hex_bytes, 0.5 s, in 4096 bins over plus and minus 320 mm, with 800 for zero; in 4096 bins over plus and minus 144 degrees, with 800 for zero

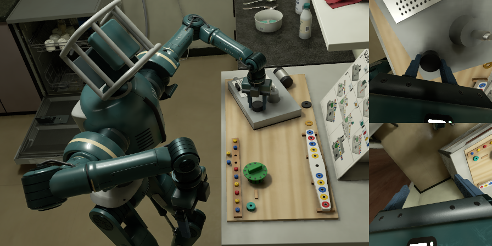R -91 897 671, 0 100 0, 36 0 93, 110. L 144 1162 1370, 1 100 0, 95 -1 -33, 45. Base. Camera 1236, -9 66 74, 99 13 0

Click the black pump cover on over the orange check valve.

8008008008008008000007FE8007D78047FC7FFAE7800800800
